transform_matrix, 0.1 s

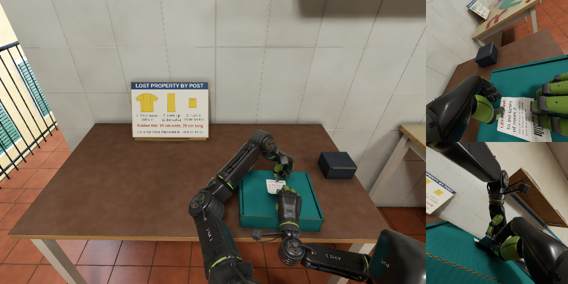R 498 211 902, 83 23 -51, 51 8 86, 0, tips 15 41 124, 20 51 125, 4 53 125, -12 50 120, -28 49 109. L 590 220 899, -6 -4 -100, -75 66 2, 18, tips 15 -30 124, 21 -63 125, 4 -63 125, -13 -63 122, -28 -66 109. Base. Camera -127 211 1572, 74 31 -60, 39 -92 -1
right matrix: -0.241 0.505 0.829 0.498 0.970 0.084 0.230 0.211 0.047 0.859 -0.510 0.902; gripper: 0.000; thumb: 0.015 0.041 0.124; index: 0.020 0.051 0.125; middle: 0.004 0.053 0.125; ring: -0.012 0.050 0.120; little: -0.028 0.049 0.109
left matrix: -0.662 -0.747 -0.062 0.590 -0.746 0.665 -0.043 0.220 0.073 0.018 -0.997 0.899; gripper: 0.018; thumb: 0.015 -0.030 0.124; index: 0.021 -0.063 0.125; middle: 0.004 -0.063 0.125; ring: -0.013 -0.063 0.122; little: -0.028 -0.066 0.109
base: 0.000 0.000 0.000

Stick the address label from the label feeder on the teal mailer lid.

right matrix: -0.240 0.505 0.829 0.498 0.970 0.084 0.230 0.211 0.047 0.859 -0.510 0.902; thumb: 0.017 0.053 0.120; index: 0.020 0.041 0.121; middle: 0.005 0.049 0.123
left matrix: -0.662 -0.747 -0.062 0.590 -0.746 0.664 -0.043 0.221 0.073 0.018 -0.997 0.896; index: 0.021 -0.063 0.126; ring: -0.013 -0.064 0.122; little: -0.027 -0.065 0.109
